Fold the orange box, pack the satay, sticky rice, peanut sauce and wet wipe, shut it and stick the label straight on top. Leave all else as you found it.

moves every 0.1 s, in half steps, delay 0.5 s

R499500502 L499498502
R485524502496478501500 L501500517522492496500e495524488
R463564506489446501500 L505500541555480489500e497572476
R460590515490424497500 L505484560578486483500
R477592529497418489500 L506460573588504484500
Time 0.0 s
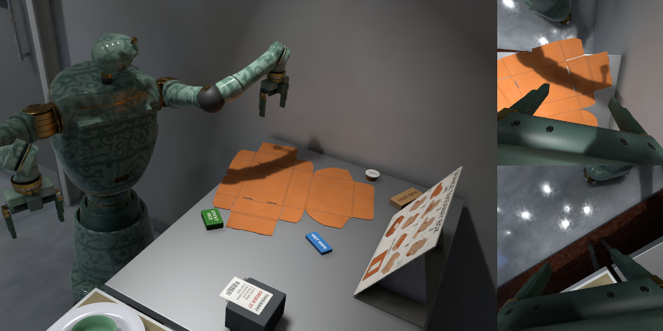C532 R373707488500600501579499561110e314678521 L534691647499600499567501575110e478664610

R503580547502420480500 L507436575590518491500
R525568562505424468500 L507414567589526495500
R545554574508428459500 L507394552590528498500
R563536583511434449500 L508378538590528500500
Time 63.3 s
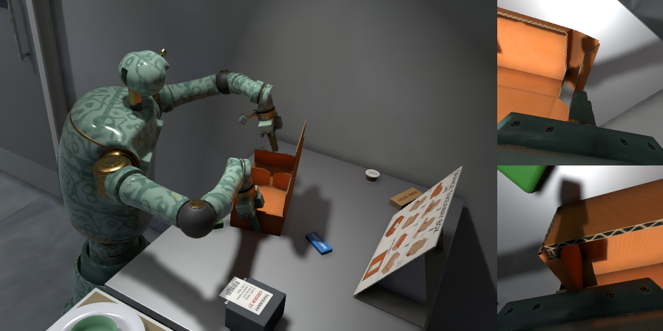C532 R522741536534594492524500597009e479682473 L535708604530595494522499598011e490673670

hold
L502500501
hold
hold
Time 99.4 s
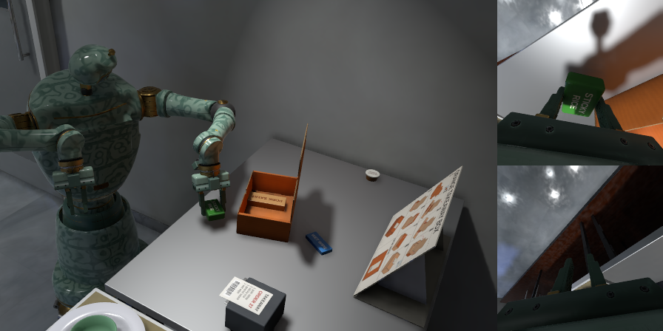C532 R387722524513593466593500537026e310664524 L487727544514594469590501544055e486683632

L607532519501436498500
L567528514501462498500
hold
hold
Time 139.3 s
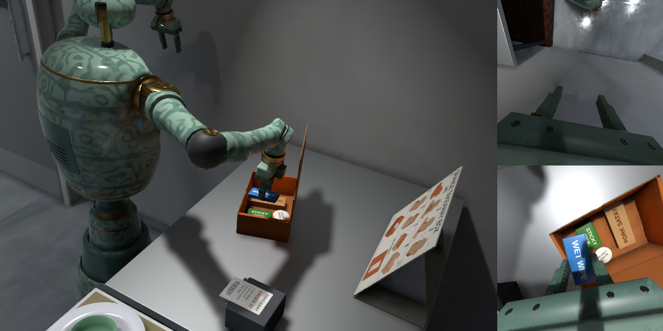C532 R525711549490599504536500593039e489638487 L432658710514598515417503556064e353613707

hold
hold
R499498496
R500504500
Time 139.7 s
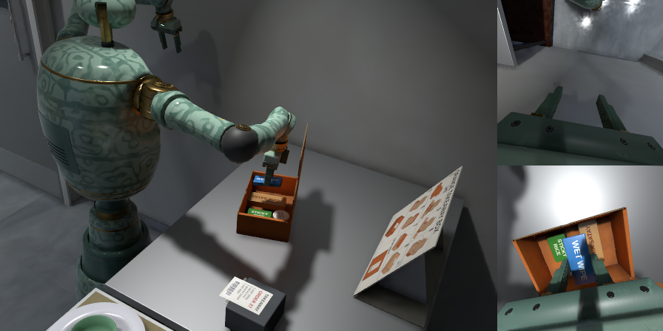C532 R529714571490600501519501598039e506643502 L432658710514598515417503556064e353613707

R504528499500502500500
R505554497
R503570497500502500500
R501572498
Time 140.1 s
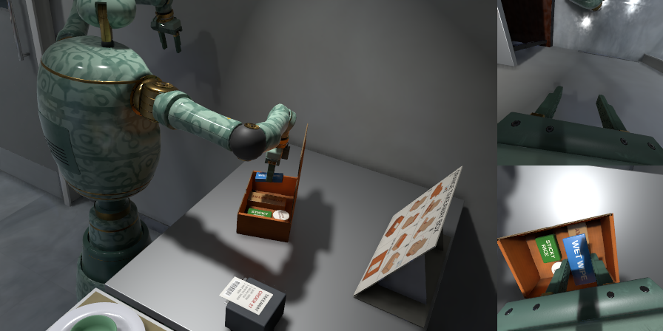C532 R530714571491600502518500598039e508644504 L432658710514598515417503556064e353613707

R500558500
R500538500501500498512
R498518499
hold
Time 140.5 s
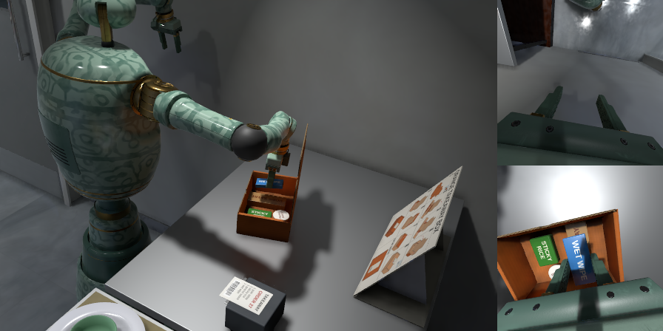C532 R530724571491600502520500598039e509646507 L432658710514598515417503556064e353613707

hold
hold
hold
R500450500
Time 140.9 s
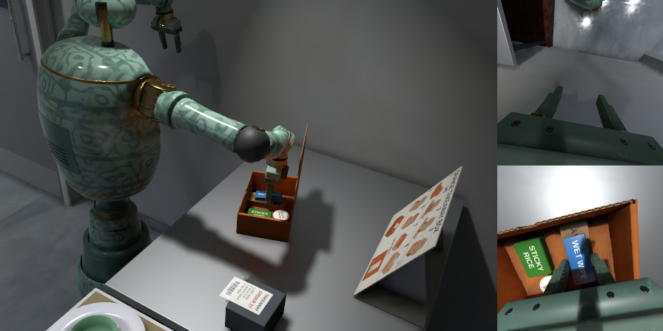C532 R531733571491600502520500598051e511648509 L432658710514598515417503556064e353613707

R500402500
R500380500
R498388499
R500430500
R500474500
hold
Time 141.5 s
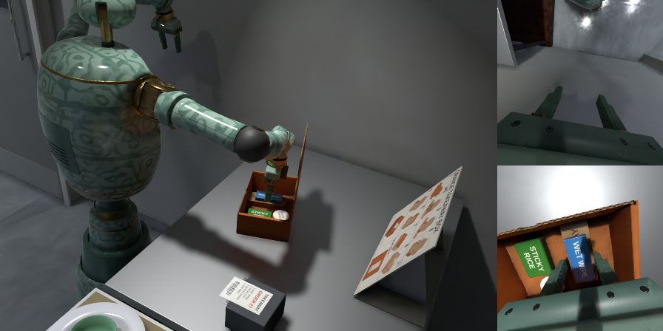C532 R531727571492600502520500598051e509645506 L432658710514598515417503556064e353613707

hold
hold
B500500495
B501501487
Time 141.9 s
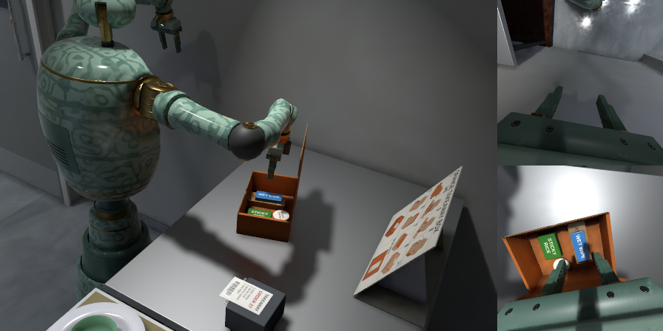C532 R530709571492600502520500598051e507643504 L432658710514598515417503556064e353613707

B501501477
B501502467
B502502458
B503502450
B503503443
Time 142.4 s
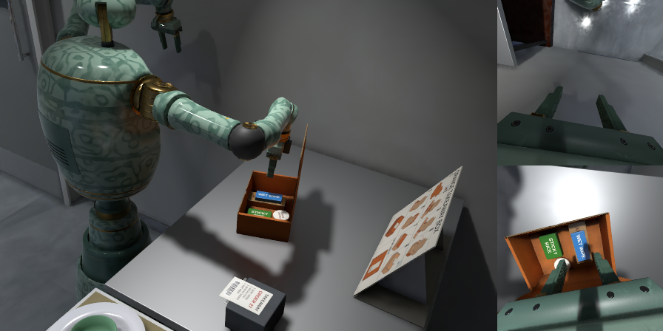C532 R530708569491600502521500598051e506643502 L434658710514598514418503558064e355613708

B503503436
B503503430
B503503425
B504504422
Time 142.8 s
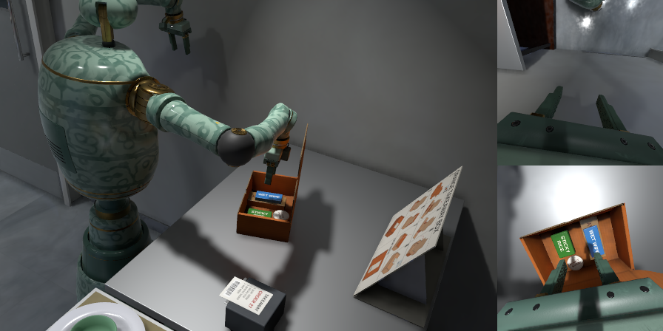C532 R527708554492600503533500594051e495643490 L449658705516598513426503567064e370613713

B504504419
B504504418
B504504418
B504504419
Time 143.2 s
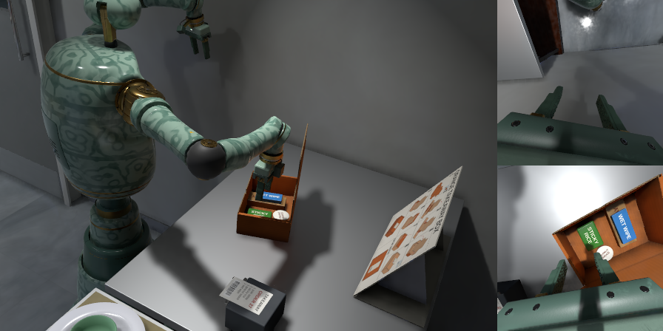C532 R518708529492600505551500586051e474643473 L472658693518598509441503581064e397613716

B504503422
B503503425
B503503430
B503503435
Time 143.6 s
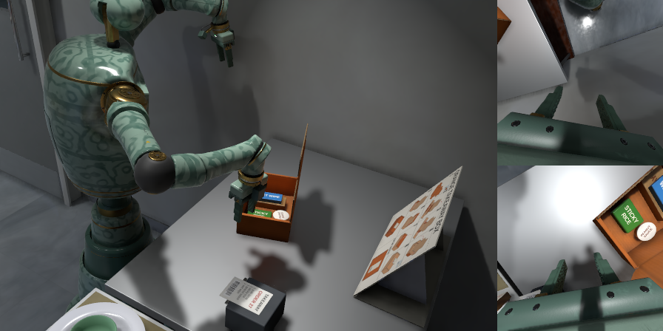C532 R501708502494600506571500571051e445643459 L497658673520598505462503593064e429613714

B503503441
B502503449
B502502458
B502502466
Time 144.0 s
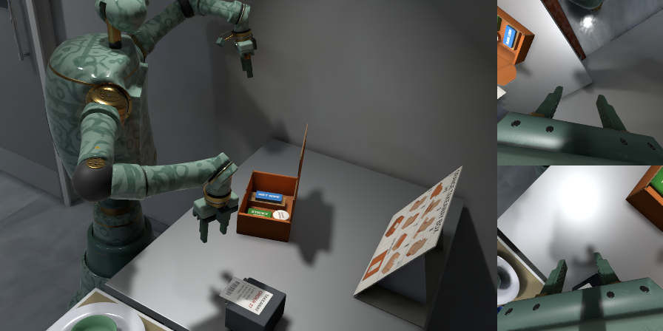C532 R480708482495600508585500553051e415643453 L514658649520598500484503599064e457613705

B501501475
B501501485
hold
hold
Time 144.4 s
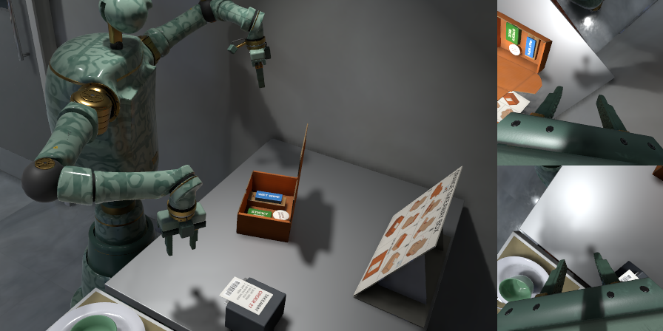C532 R465708472497600508591500540051e395643452 L522658633520598497498503600064e475613694

hold
hold
R505496506500496500460 L501500498500502500496
R532480532495474494460 L517508491499514498500
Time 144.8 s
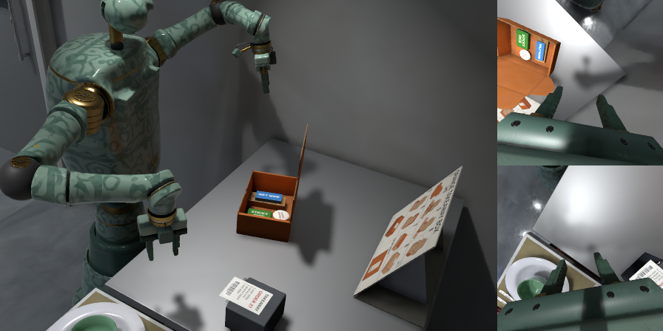C532 R457708468497600508594500534051e388643453 L525658625520598496505503600064e481613691

R563460561491452489463 L535514481497528495500
R580452576489440486500 L544518478495536494500
R581450578491438487500 L542520477495536494500
R579450580491438487500 L540518476495536494500
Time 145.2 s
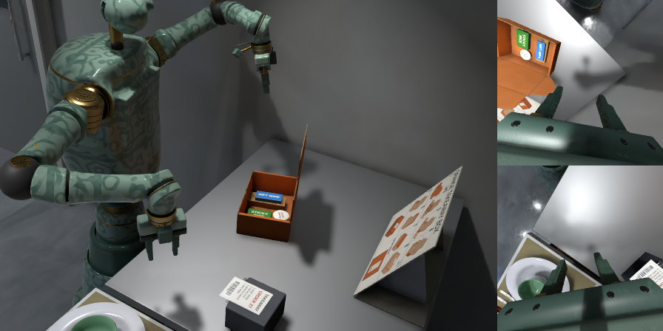C532 R458708468497600508594500535051e389643453 L525658625520598496505503600064e481613691

R577450579489438486500 L540516476493536494500
R579450580490438485500 L540518476493536494500
R581450580490438485500 L538520478495536494500
R581450580489438486500 L538520478496536493500
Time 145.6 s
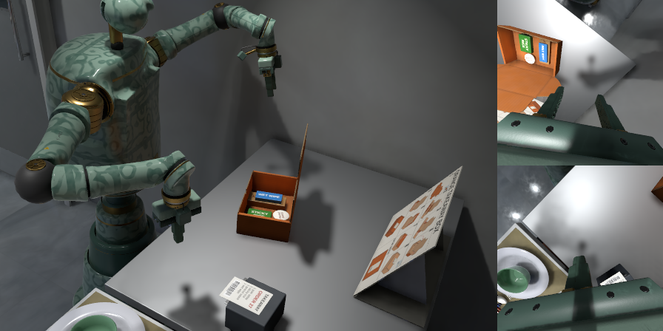C532 R471700481503600502576496565000e404645453 L532662621521597489525505597060e485619688

R579450580489440486500 L536520477494536492500
R579452580492440485500 L533522481493536494500
R580456582492440485500 L530524484495536494500
R580460582489440486500 L528526483496536493500
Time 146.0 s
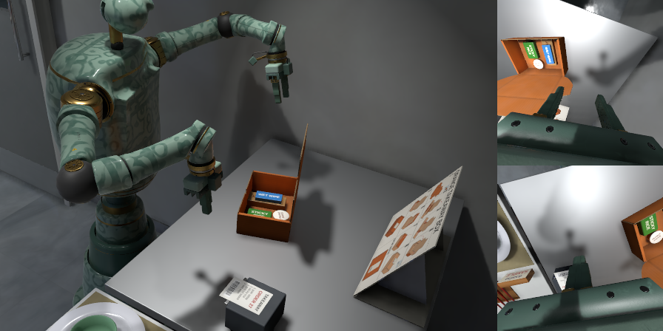C532 R490688500515599498532497595000e425645458 L542666615520596479553507584060e489625684

R581462585489440486500 L528526483496536493500
R581464585492442485500 L525530487495536494500
R581466585492444485500 L520532487495536494500
R581470585491444487500 L518534489495536494500
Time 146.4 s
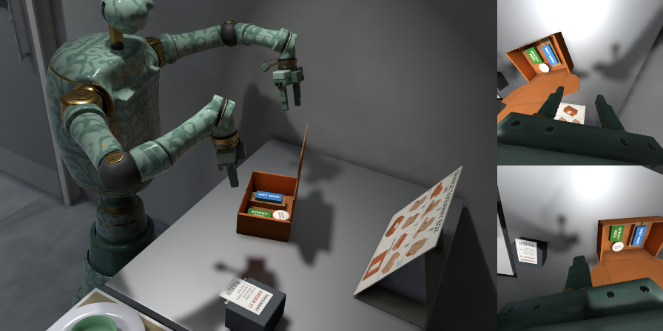C532 R507678518525597500487503599000e444644468 L549671611517594470574508567060e492632680

R583472587489444486500 L515534492495534494500
R583472587490444485500 L512538495495534494500
R581470587492444485500 L510540495496536493500
R581470587492444485500 L509540497496536493500
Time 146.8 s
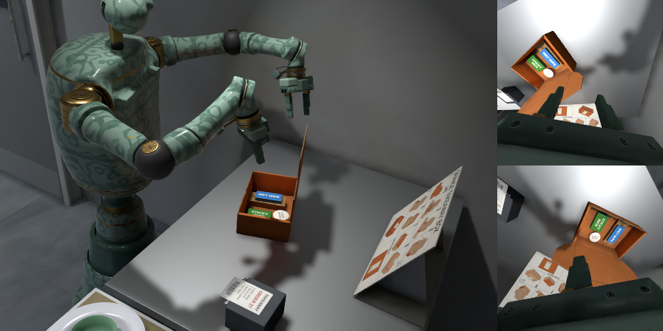C532 R523671534532595506451511587000e459644484 L554677608512592464588507547060e495639675

R579472584492444485500 L508542494495536494500
R567486570493452488500 L506544485493544494500
R551498553495464490500 L504544474494548492500
R528502525496482493500 L502528480495530494500
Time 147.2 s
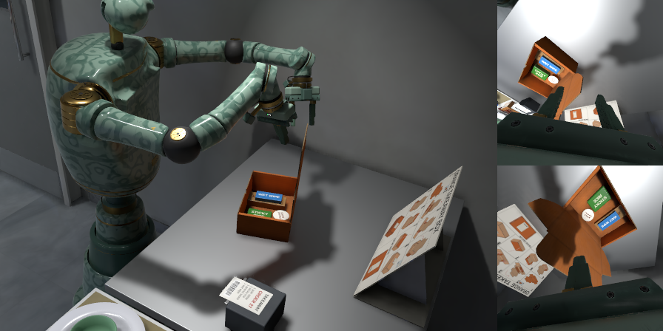C532 R541665553537592514422523558000e471643505 L558685606506591458597504522060e496645670

L500508492499510498500
R501498496 L498498499
R501500498
hold
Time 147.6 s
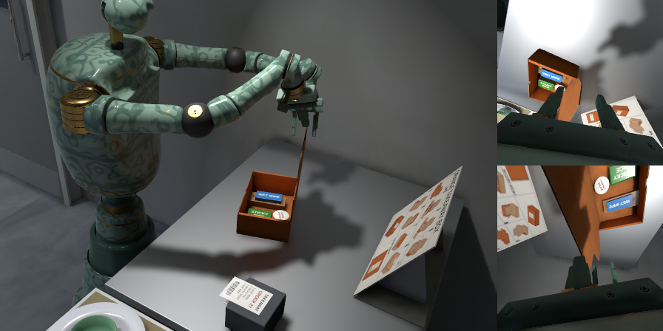C532 R557661571537590524408532520000e475636528 L560696603495588454599499487060e498651661

R500502500 L499498498
R503514505 L496498486
R505528512 L493496475500502500500
R508536517 L492498471
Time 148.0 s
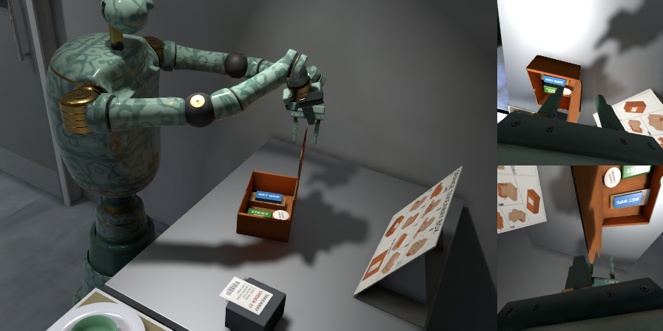C532 R558661572538589524408534518000e475636530 L560697602494588453598498483060e498652659

R508534515 L493498473500502500500
R503520509 L494498484
hold
hold
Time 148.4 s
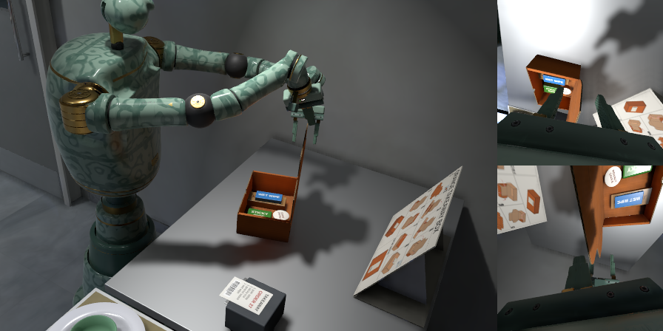C532 R559664573538589524408534518000e475637531 L559697599493588453598498482060e498652657

L498498499501500498460
R499500502 L500498500501500498460
L500498500500500500460
L498498499500500500480
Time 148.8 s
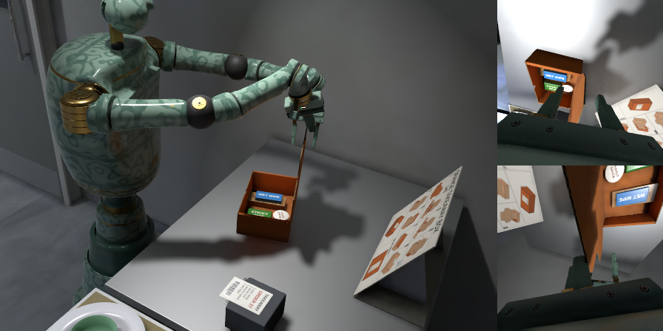C532 R560669575538589524408534518000e475639533 L558697596493588453598498481060e499652655

hold
R498498499
hold
hold
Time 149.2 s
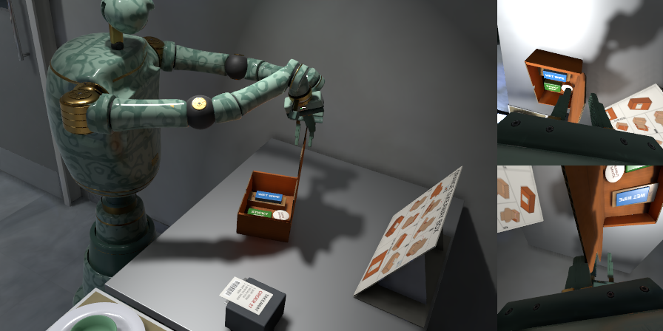C532 R560669575538589524408534518000e475639534 L558696596493588454598498481008e499652655

hold
hold
R496498499
hold
R498500499
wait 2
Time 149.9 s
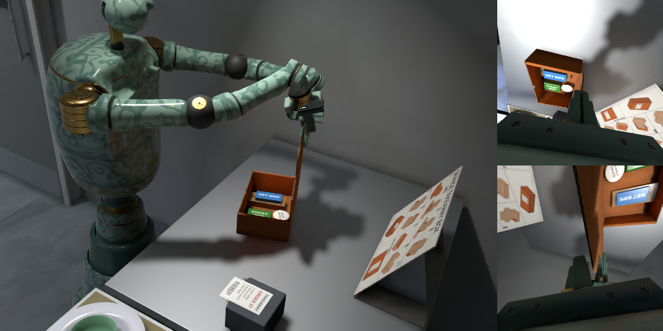C532 R560669575538589524408534518000e475639534 L558696596494588454598497482002e499652656

R484498504
R469498507
R462500510
R461506513
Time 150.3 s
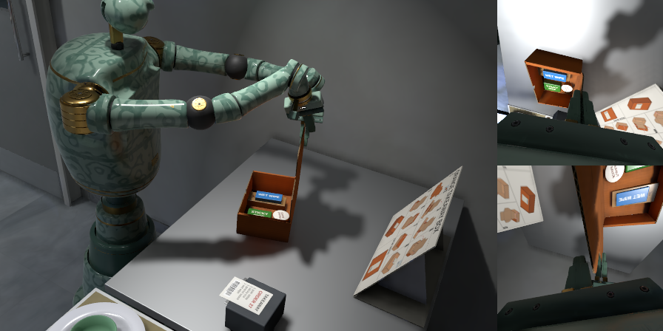C532 R560670575538589524408534519000e475639533 L558696595494588454598497482002e499652656

R454518520
R449532523502498501500
R454550522
R463566518
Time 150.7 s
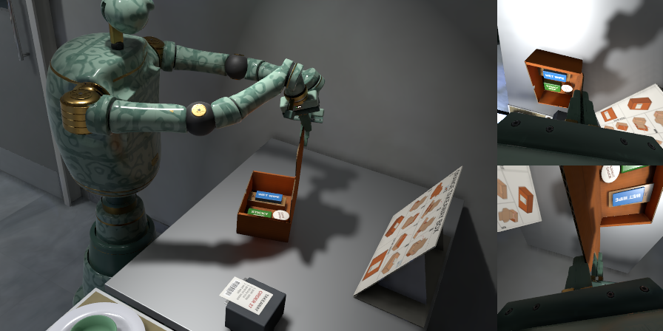C532 R555669576538589523408535519000e475643527 L558696595494588454598497481002e499652656

R475574515501500502500
R485574510
R498572506
R513566498
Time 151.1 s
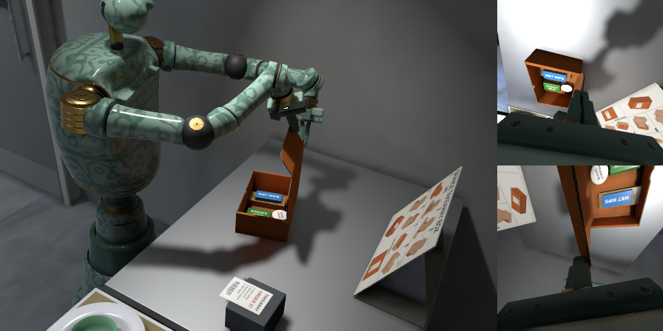C532 R546675579539589524408536518000e474651520 L558696596494588454598496481003e498652656

R528556490
R533538487
R507510496
R478484504
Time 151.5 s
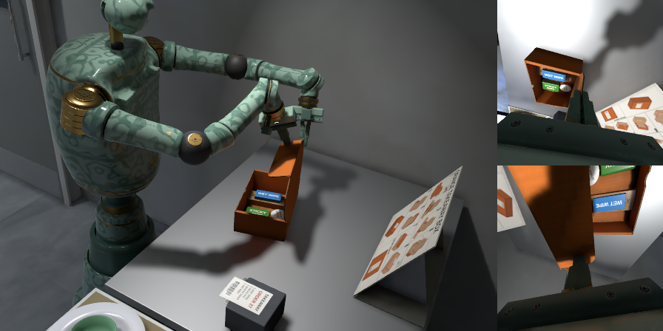C532 R543690581539589524408535519000e472660518 L558696596494588454598496481002e498652656

R471462500
R476446489
R482440468501500502500
R485440445505500506500
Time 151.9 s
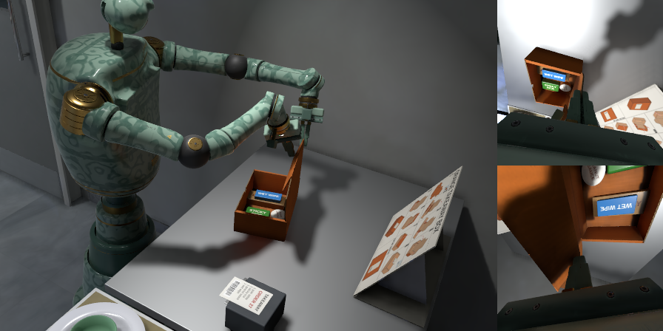C532 R546696580538589524408534519000e472663521 L559696596494588454598498482002e499652656

R482448422507498511500
R477458401508498515500
R480470390508498515500
R485482387510496515540
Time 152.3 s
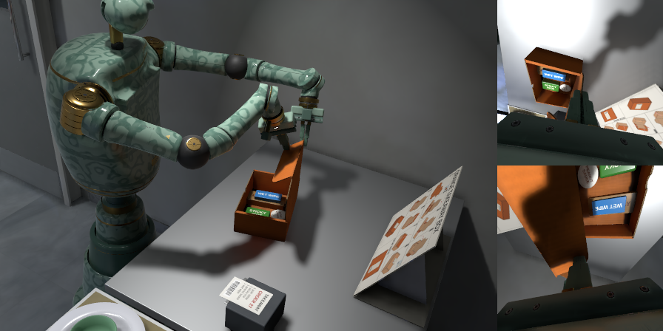C532 R541685576537589525408533519000e472659515 L558696595494588454598497482002e499652656

R494496388508496515540
R500510387507498512540
R504518387507500511520
R504522387505498510500
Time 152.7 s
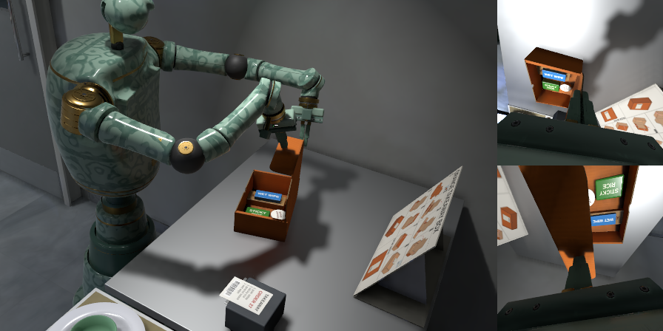C532 R537678558530591530405525519000e468656501 L558696595494588454598497481002e499652656

R504522387505498510500
R504522388505498510500
R506524389505500510500
R506534402505500510500
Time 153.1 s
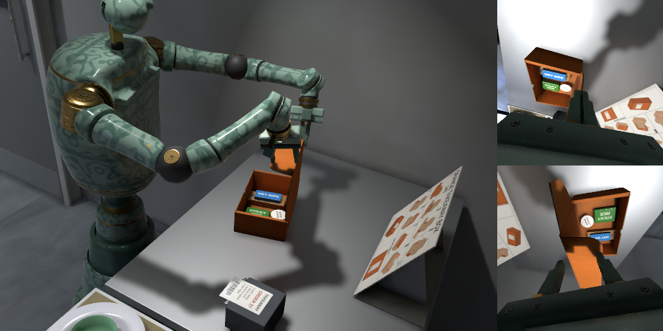C532 R537679531520591537403514519060e462655490 L558696595494588454598497481002e499652656

R510560453504498507500
R511578505501498504500
R509556519
R503520509
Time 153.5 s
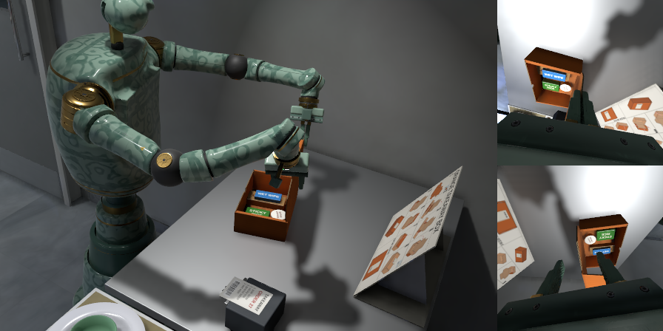C532 R539685507513590542402505518060e461653487 L558696595494588454598497481002e499652656

hold
hold
hold
hold
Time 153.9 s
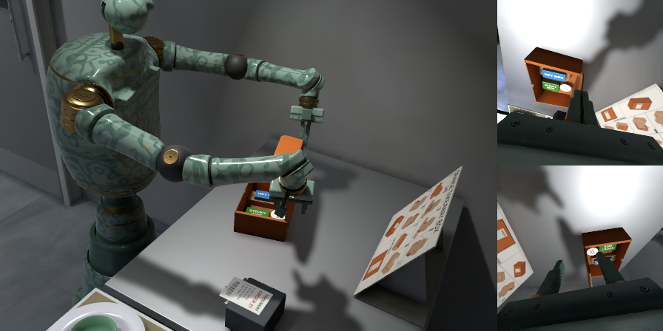C532 R541697506509590544401502517060e464655493 L558696595493588454598498481002e499652656

hold
R499498502
hold
hold
hold
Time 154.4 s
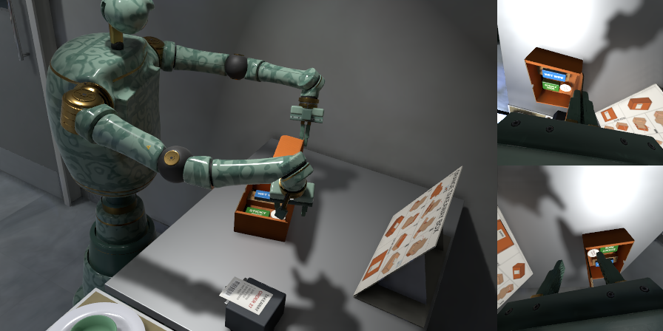C532 R541697506510590543401502517060e464655493 L558696595493588454598498481002e499652656

R495496517501506498500
R492496535499510498500
R488496540499512498500
R488496540501510498500
R491498524
R496498507500502500500
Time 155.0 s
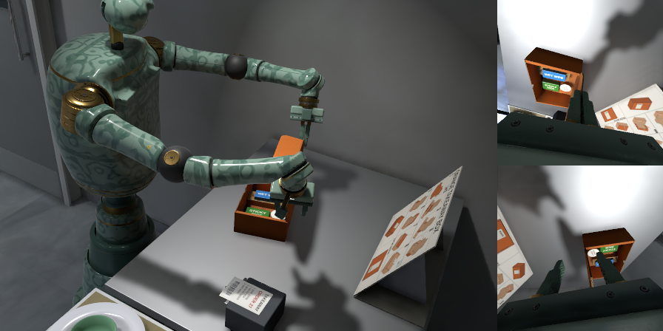C532 R541697506510590543402503517060e463657492 L558696595493588454598498481002e499652656

hold
R500498500500500500460
R499498502500500500460
R498498501500500500460
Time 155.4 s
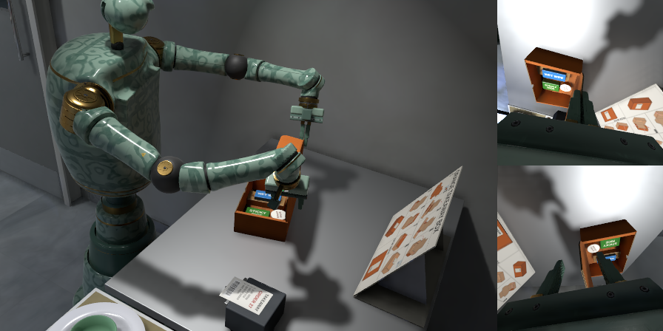C532 R539697515515590541403504525060e459661488 L558696595493588454598498481002e499652656

R498500499500500500472
hold
hold
hold
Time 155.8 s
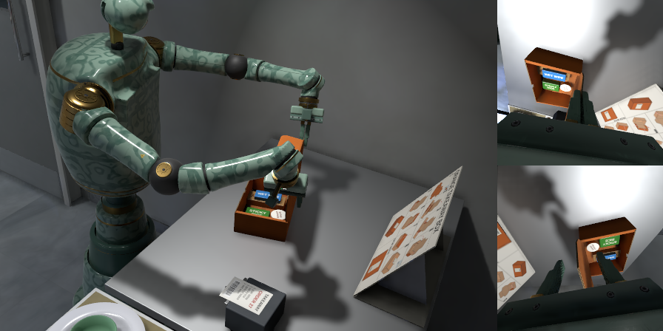C532 R539696515515590541403504525028e460661488 L558696595493588454598498481002e499652656

hold
R488502505502518494500 L487502502497482495500e492504554
R474502509501538488500 L472504504495462490500
R466504515502548486500 L459506505493454488500
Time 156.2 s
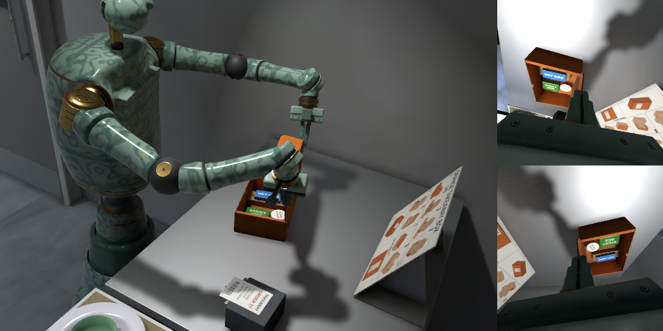C532 R539696515514590541403504525002e460661488 L558696595494588454598497481002e499652656

R468506518504552487500 L458506500491450489500
R469506520506554487500 L461508497488446490500
R470506523508556488500 L461508492488446492500
R474506526508554488500 L464508489487448494500
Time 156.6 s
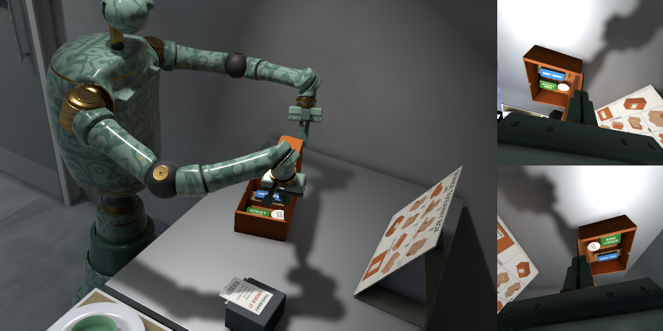C532 R536697516523589539408507538002e454665482 L556697596504588452600493495002e497653666

R476506526508554488500 L464508487487448496500
R477508527510554488500 L467510484487448496500
R481508528510552488500 L470510481487448496500
R485508531512552487500 L471510479485448495500
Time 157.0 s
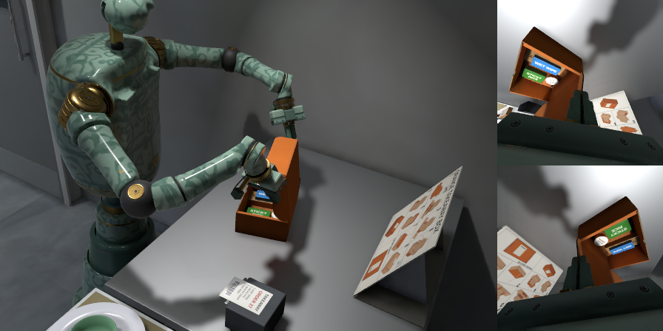C532 R530698519545585527431514571002e442671474 L548698596531583453593485535002e491654682

R485508531512552487500 L471510479485448494500
R488508532512552487500 L476512476485450495500
R493508531514552488500 L481512473482450497500
R497506532515550486500 L483510474483452495500
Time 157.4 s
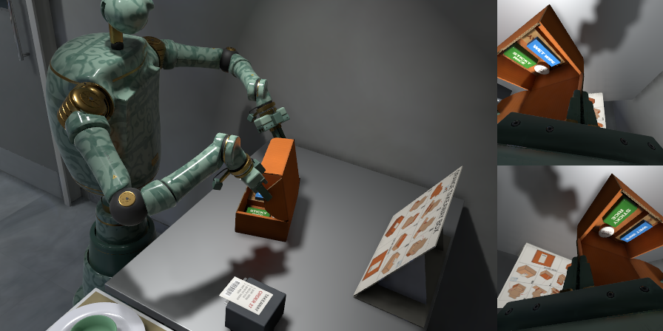C532 R525700524560579511467513594002e438676473 L542699593552576462570487570002e490657683

R495508532513546483500 L482512476482454490500
R487520523506532473500 L478524483483468478500
R475534515494510458500 L472538496489490461500e479552494
R469544507483494451500 L469550507494506450500e472550517
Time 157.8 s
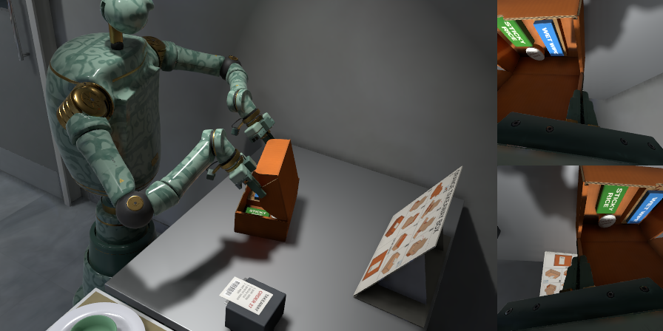C532 R522702531568572489513503599002e441683481 L536702588569569479532497595002e492664674

R472548504479488450500 L472554510497514447500e472544519
R480538504484488464500 L479542508501512461500
R488518505490492485500 L489522503
L496508499502502499500
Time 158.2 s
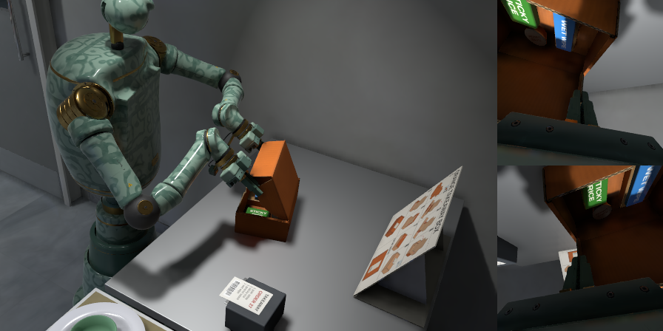C532 R520706534579557477531495595002e438692488 L533706586583554486513505599002e490674666

L499504498502502501500
hold
R501498504499498502513
hold
